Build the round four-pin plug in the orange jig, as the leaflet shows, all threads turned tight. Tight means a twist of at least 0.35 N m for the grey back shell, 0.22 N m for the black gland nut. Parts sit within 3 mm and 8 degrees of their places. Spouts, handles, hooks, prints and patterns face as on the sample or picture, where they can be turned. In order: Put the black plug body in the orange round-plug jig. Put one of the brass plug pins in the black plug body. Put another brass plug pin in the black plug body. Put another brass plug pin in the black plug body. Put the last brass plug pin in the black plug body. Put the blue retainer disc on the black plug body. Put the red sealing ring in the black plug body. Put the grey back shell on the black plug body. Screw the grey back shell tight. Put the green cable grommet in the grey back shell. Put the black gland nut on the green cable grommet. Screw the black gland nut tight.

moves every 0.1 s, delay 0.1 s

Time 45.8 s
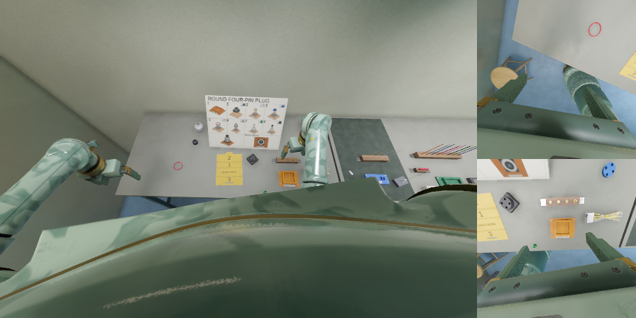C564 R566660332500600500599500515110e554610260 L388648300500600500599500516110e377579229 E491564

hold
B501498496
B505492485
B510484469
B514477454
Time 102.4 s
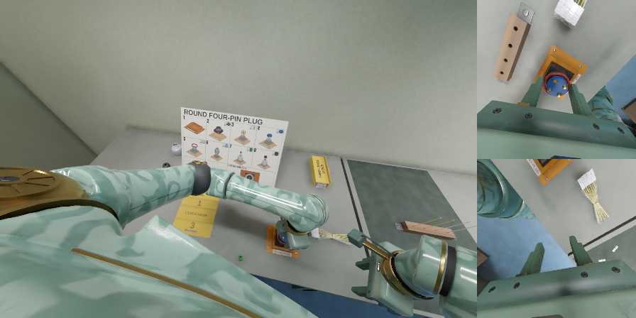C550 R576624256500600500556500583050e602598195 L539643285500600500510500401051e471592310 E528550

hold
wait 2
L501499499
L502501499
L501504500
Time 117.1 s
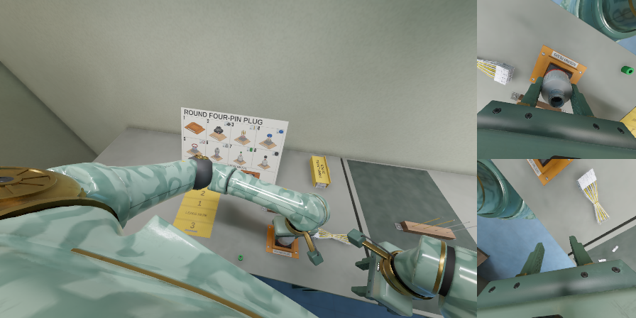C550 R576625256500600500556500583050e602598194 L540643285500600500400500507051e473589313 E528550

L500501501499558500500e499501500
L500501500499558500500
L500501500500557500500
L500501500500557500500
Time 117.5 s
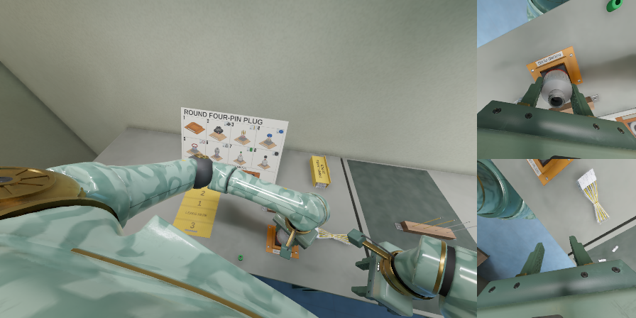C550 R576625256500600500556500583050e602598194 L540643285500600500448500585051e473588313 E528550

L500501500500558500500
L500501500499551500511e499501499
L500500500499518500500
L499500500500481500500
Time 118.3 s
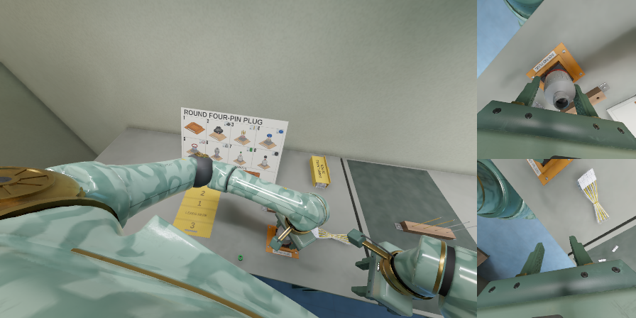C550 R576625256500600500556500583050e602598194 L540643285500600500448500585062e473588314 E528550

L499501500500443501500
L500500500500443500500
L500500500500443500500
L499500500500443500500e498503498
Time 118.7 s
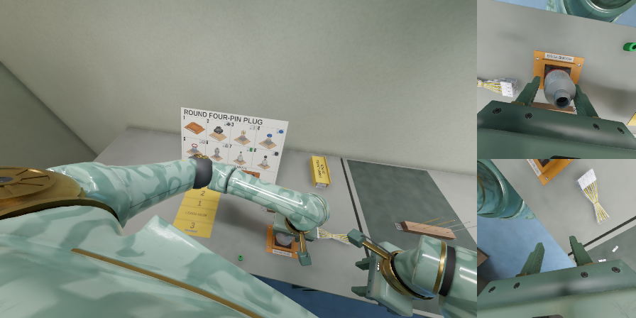C550 R576625256500600500556500583050e602598194 L540643286500600500402500518062e473589313 E528550

L499500499500443500500
L500501499500443500500
L500501499500443500500
L499501499500443500500e499504497
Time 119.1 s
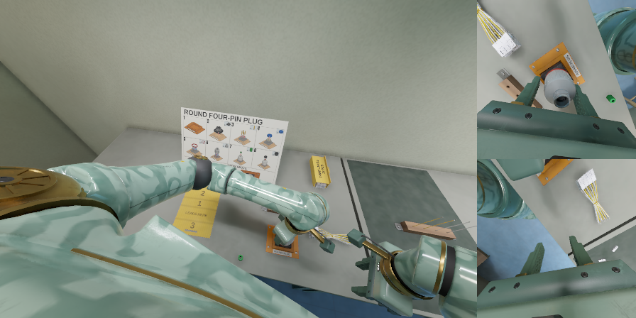C550 R576625256500600500556500583050e602598194 L540643286500600500428500431062e472589312 E528550

L499500499500443500500
L500499499500443500500
L500499500500443500500
L500500500500443500500e499503497
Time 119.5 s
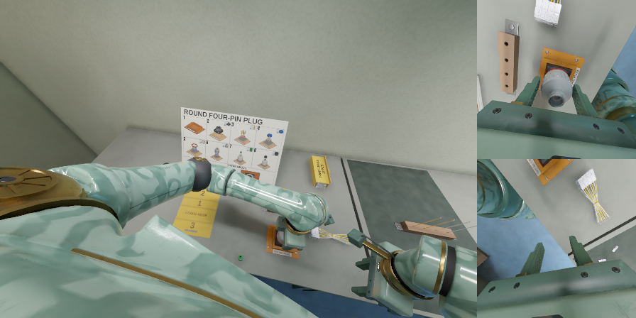C550 R576625256500600500556500583050e602598194 L539643285500600500493500400062e472590312 E528550

L500500500500443500500
L500499499500444500500
L500499499500444501500
L500500499500443501500e500503496
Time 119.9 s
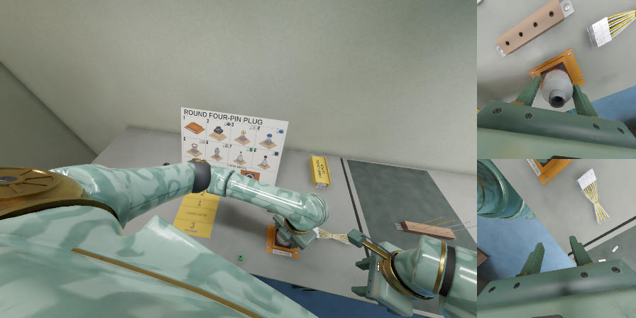C550 R576625256500600500556500583050e602598194 L539643285500600500569500428062e472591311 E528550

L500500500500443500500
L500500500501447500500
L500500500501466500500
hold
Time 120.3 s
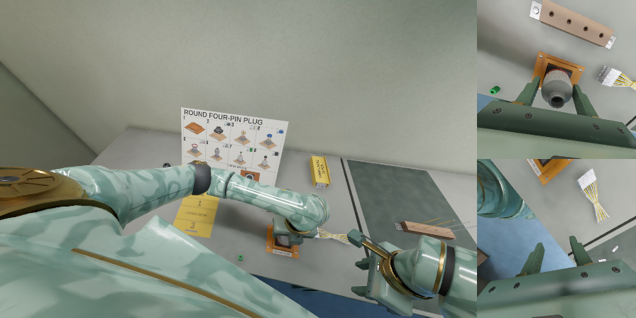C550 R576625256500600500556500583050e602598194 L540643285500600500600500497062e472592310 E528550

hold
hold
L499499500499517500486
L500499501499534500500
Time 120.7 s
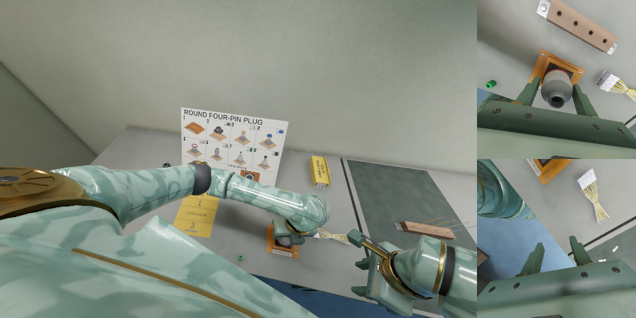C550 R576625256500600500556500583050e602598194 L540643285500600500600500499062e472592310 E528550

L500500501500547500500e500500500
L500500500500553499500
L500500500500556499500
L500500500500557500496
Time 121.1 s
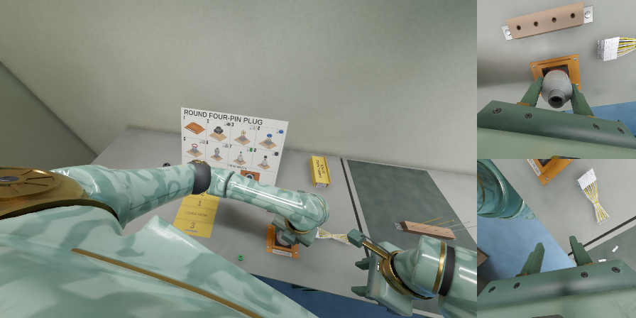C550 R576625256500600500556500583050e602598195 L540643285500600500576500435052e472592311 E528550

L500500500500557500500e501499501
L500500500500557500500
L500500500500557499500
L500500500500557499500
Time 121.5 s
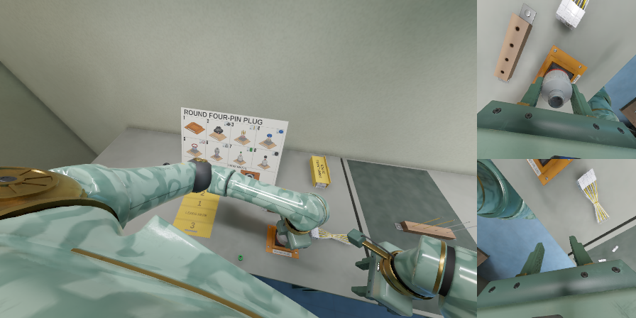C550 R576625256500600500556500583050e602598194 L540643285500600500492500400051e472590312 E528550

L500500500500557500500e500499501
L500500500500557500500
L500500500500557500500
L500500500500557500500
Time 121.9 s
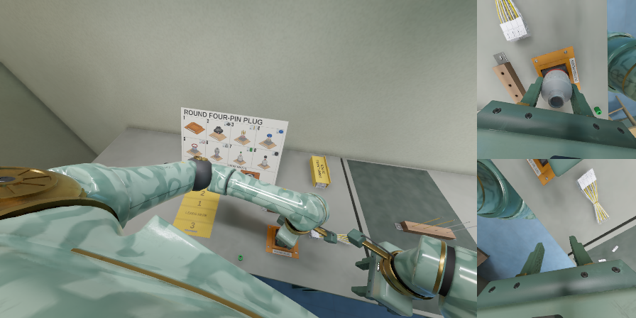C550 R576625256500600500556500583050e602598194 L540643285500600500427500431051e472590312 E528550

L500500500500557500500e500500500
L500500500500557500500
L499500500500557500500
L499500500500557500500
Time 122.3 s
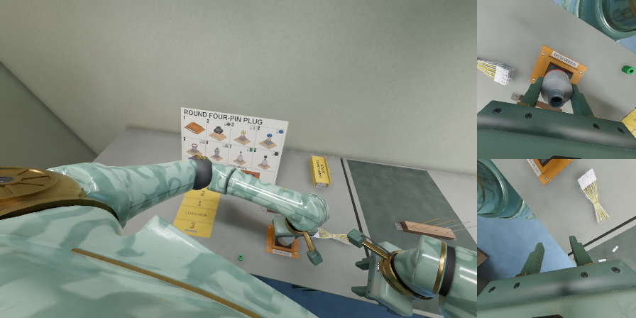C550 R576625256500600500556500583050e602598194 L540643285500600500400500508051e472589313 E528550

L499500500500557500500
L499500500500557500500e500500500
L499500500500557500500
L499500500500557500500
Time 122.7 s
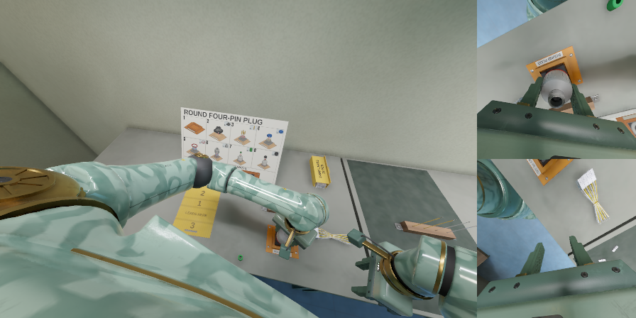C550 R576625256500600500556500583050e602598194 L540643285500600500439500580051e472588313 E528550

L500500500500557500500
L500500500500550500511e501500500
L500500500500517501500
L499499500500480501500
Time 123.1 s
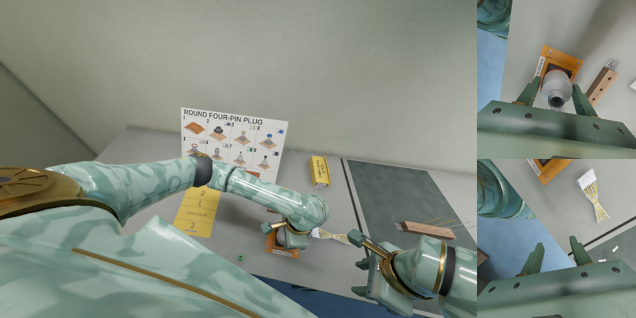C550 R576625256500600500556500583050e602598194 L540643285500600500508500600062e473588314 E528550

L500499500500456500500
L500500500500447500500e498503498
L500500500500444500500
L499500499501443500500
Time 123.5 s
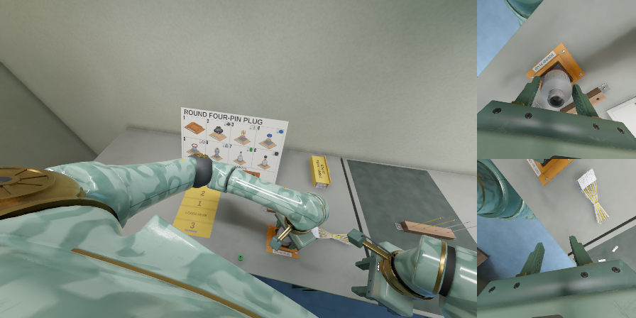C550 R576625256500600500556500583050e602598194 L540643285500600499447501585062e473588313 E528550

L500499500501443501500
L500499500500443501500e500502497
L500499500500443500500
L499500499500443500500
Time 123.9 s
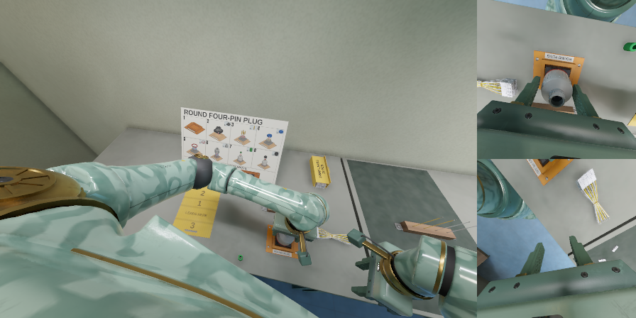C550 R576625256500600500556500583050e602598194 L540643285500600500402500518062e473589313 E528550

L500500499500443500500
L500500500500443500500e500503498
L500500500500443500500
L499500500500443501500
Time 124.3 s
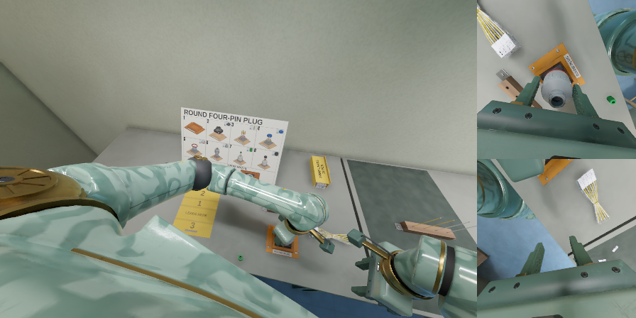C550 R576625256500600500556500583050e602598194 L540643285500600500421500439062e472589312 E528550

L500499500500443501500e500502497
L500499500500443500500
L500500499501443500500
L499500499500443500500
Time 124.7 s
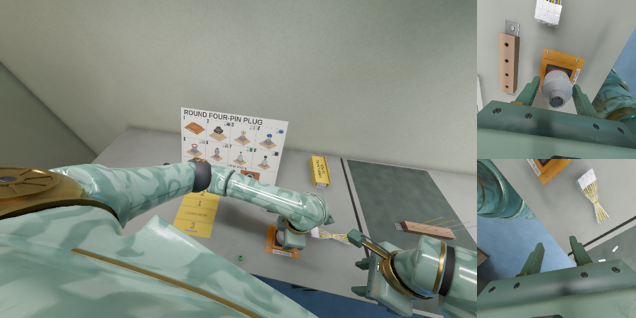C550 R576625256500600500556500583050e602598194 L540643286500600500493500400062e472591311 E528550

L500500500500444500500
L500500500500444500500e499504497
L500499500500443501500
L500499499500443500500
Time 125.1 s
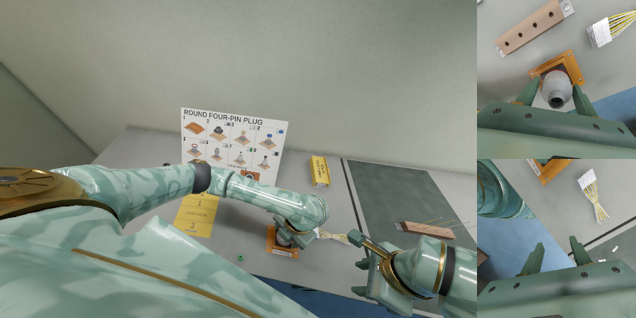C550 R576625256500600500556500583050e602598194 L540643285500600500569500428062e472591311 E528550

L500499500500443500500
L499500500500447500500e498504496
L499500500500466500500
hold
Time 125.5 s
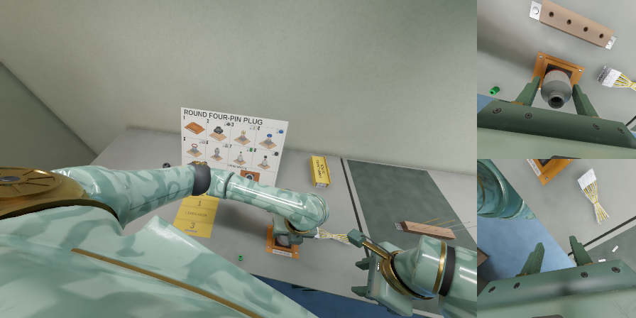C550 R576625256500600500556500583050e602598194 L540643286500600500600500497062e471592310 E528550

L500500500500498500500
hold
L500499500500503500486
L500499499500517500500
L500500499500533500500
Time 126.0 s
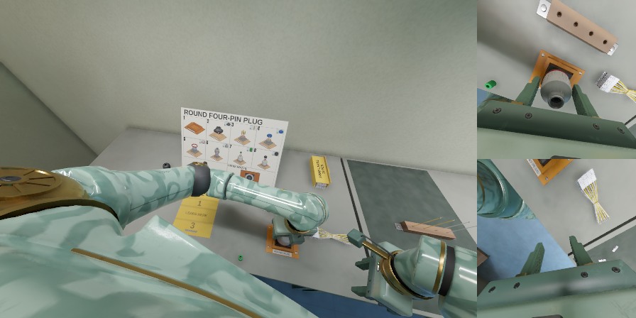C550 R576625256500600500556500583050e602598194 L540643286500600500600500501051e471593309 E528550

L500500500500546500500
L499500500500553500496
L499500500500556500500e500500501
L499500500500557500500
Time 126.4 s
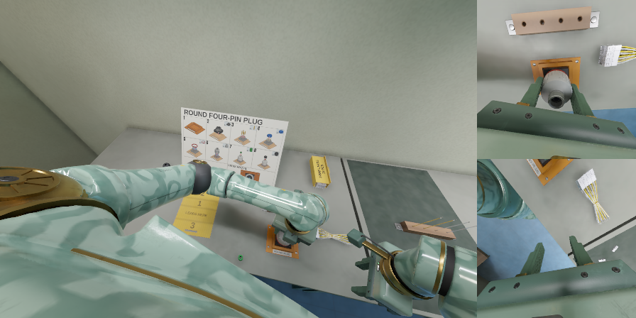C550 R576625256500600500556500583050e602598194 L540643285500600500582500443052e472591311 E528550

L499500500500557500500
L499500500500557500500
L499500500500557500500
L499500500500557500500e501499500
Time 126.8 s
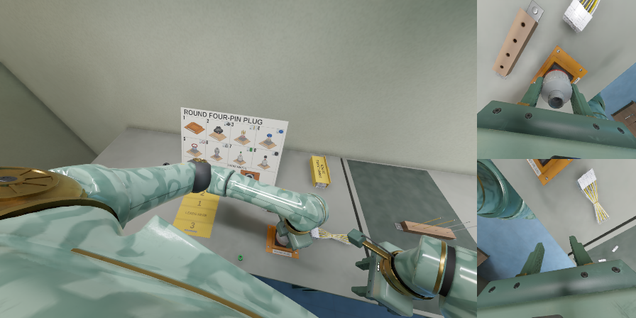C550 R576625256500600500556500583050e602598194 L540643285501600500513500401052e472591311 E528550

L499500500500557501500
L499500500500557501500
L499500500500557500500
L499500500500557500500e500500501
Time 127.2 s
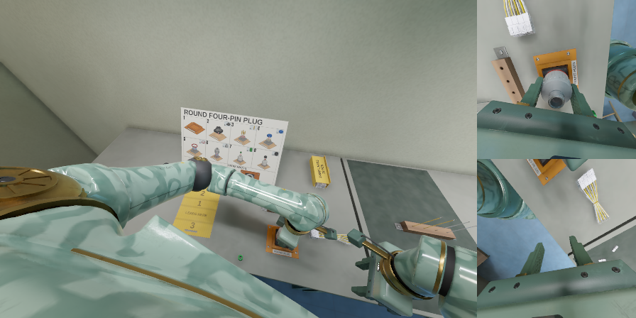C550 R576625256500600500556500583050e602598194 L540643285500600500435500424052e472590312 E528550

L499500501500557500500
L499500501500557500500
L500500501500557500500
L500500501501557500500
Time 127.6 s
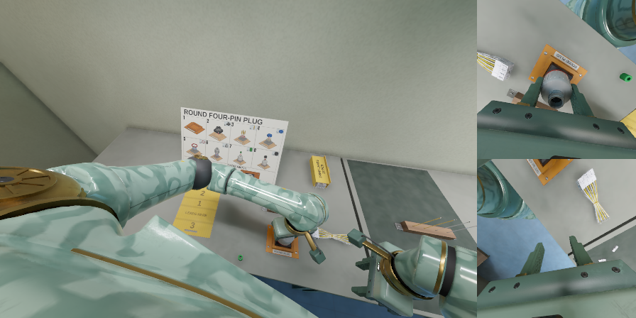C550 R576624256500600500556500583050e602598195 L539643285500600499400500498052e472589313 E528550

L500500501501557500500e500500499
L500500501500557500500
L500500501500557500500
L500500501500557499500
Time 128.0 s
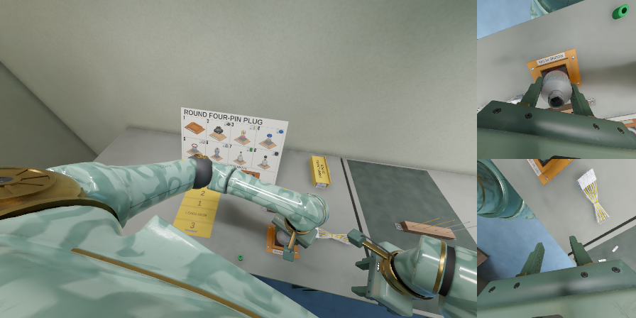C550 R576625256500600500556500583050e602598195 L540643285500600500431500573052e473589313 E528550

L500500500500557499500
L500500500500550500511
L500500500500517500500e500502499
L500500500500480500500
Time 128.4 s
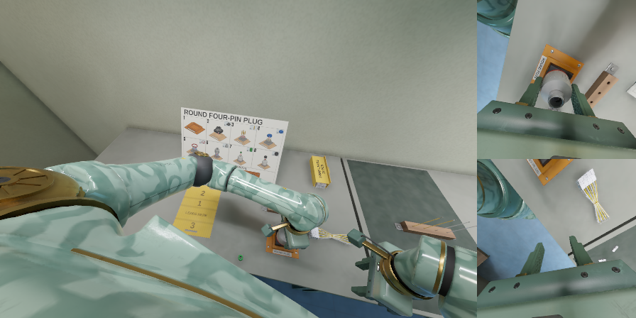C550 R576625256500600500556500583050e602598194 L540643285500600500504500600063e473587314 E528550

L499500500501456500500
L500500500501446500500
L500500499500443500500e499503497
L500499499500443500500
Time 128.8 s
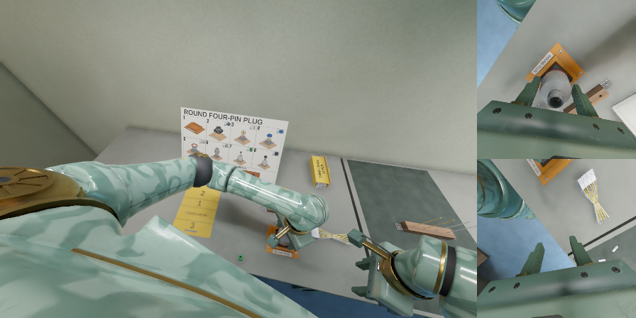C550 R576624256500600500556500583050e602598194 L539643286500600500456500590063e473588314 E528550

L500499500500443500500
L500500500500443500500
L499500500500444501500e499503497
L499500500500444501500
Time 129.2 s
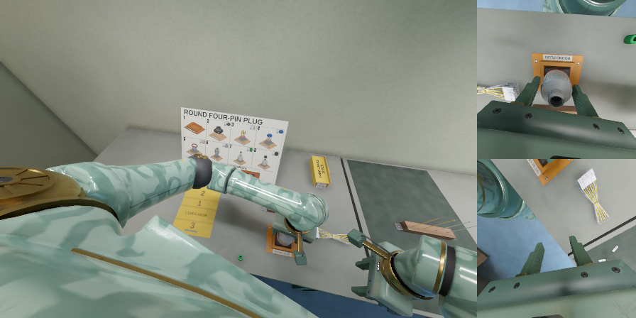C550 R576625256500600500556500583050e602598194 L540643285500600500404501527063e472589313 E528550

L500500499500443500500
L500500500501443500500
L500499500500443500500
L500499500500443500500e500504497
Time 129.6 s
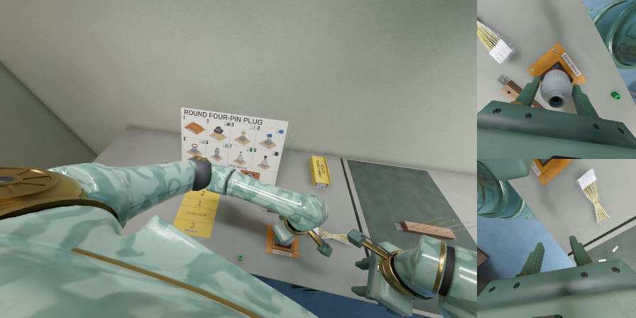C550 R576625256500600500556500583050e602598194 L539644286500600500415500447063e472590312 E528550

L500500499500443501500
L500500499500443501500
L500499500500443500500
L499499500500444500500e498503497
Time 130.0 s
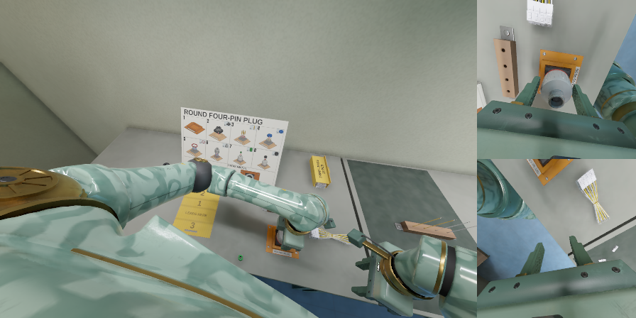C550 R576625256500600500556500583050e602598194 L540643285500600500483500401063e472590311 E528550

L499500500500444500500
L500500500500443500500
L500500500501443500500
L500500500500443500500e500504497
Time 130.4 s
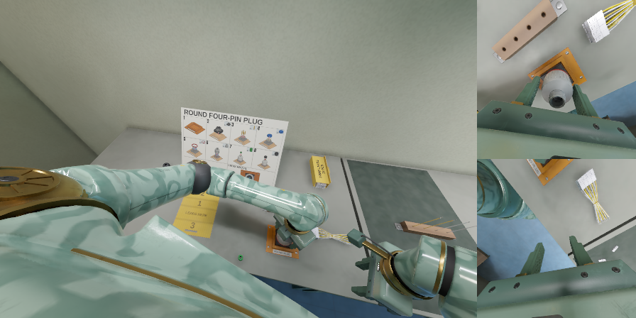C550 R576625256500600500556500583050e602598194 L540644286500600500569500428063e471592310 E528550

L500499499500443500500
L500499499500447500500
L500499500500466500500
L499500500
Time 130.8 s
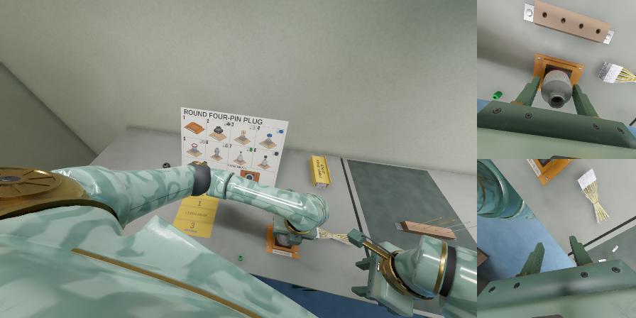C550 R576624256500600500556500583050e602598194 L540643285500600500600500491063e471592310 E528550

hold
hold
L500500499500517500460
L500500499500534500460e501500499
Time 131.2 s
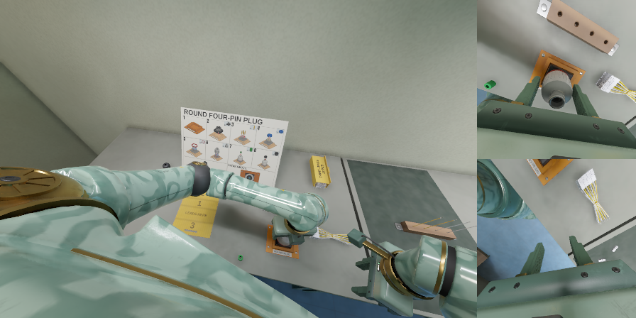C550 R576624256500600500556500583050e602598194 L539643285500600500600500499063e471592310 E528550

L500500500500545500460
L500500500500550500490
L500500500500552500490
L500500500500553500490
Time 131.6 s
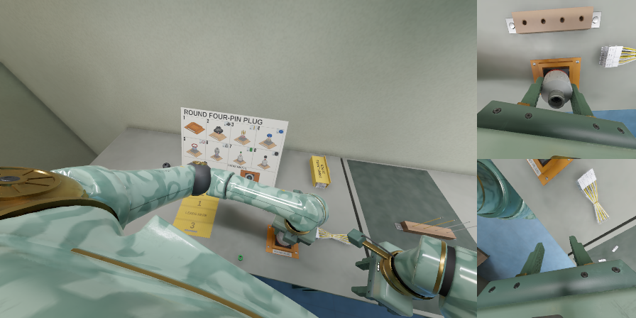C550 R576625256500600500556500583050e602598195 L540644285500600500583500445051e471592310 E528550

L500500500500553500500e500499500
L499500500500552500500
L499500500500552500500
L499500500500553500500
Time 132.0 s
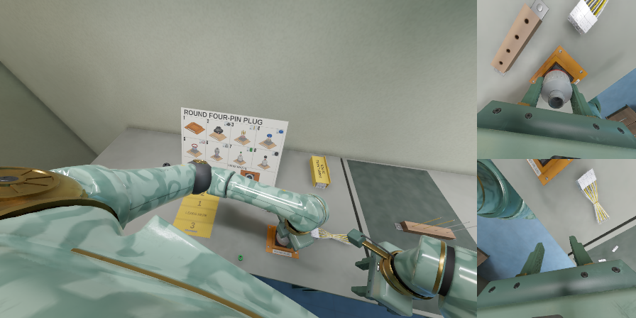C550 R576625256500600500556500583050e602598194 L540644285500600500521500402051e472591311 E528550

L500500500499553500500
L500500500499553500500e500500501
L500500500500553500500
L499500500500553500500
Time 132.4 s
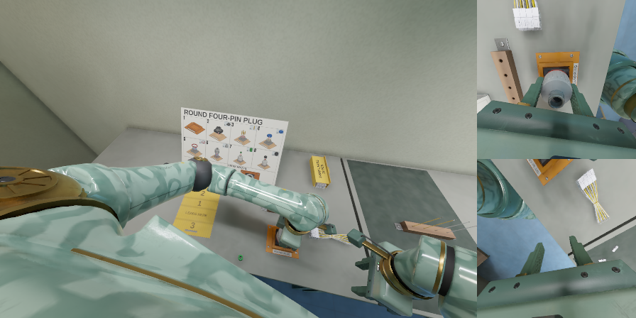C550 R576625256500600500556500583050e602598195 L540644285500600500439500421051e472590312 E528550

L499500500500552500500
L499500500500552500500
L500500500500553500500e500500500
L500500500500553500500
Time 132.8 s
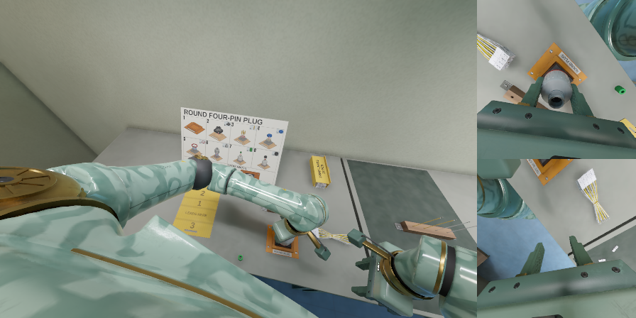C550 R576625256500600500556500583050e602598194 L540644285500600500403500476051e472589313 E528550

L500500500500552500500
L500500500500552500500
L500500500500553500500
L499500500500553500500e499500500
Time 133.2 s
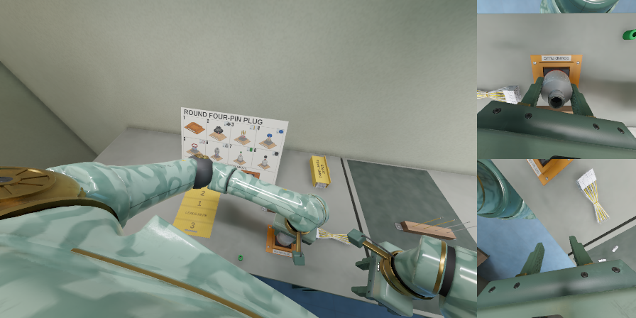C550 R576625256500600500556500583050e602598194 L540644285500600500414500551051e473588313 E528550

L499500500500553500500
L500500500500550500500
L500500500500537500500
L500500500500522500500
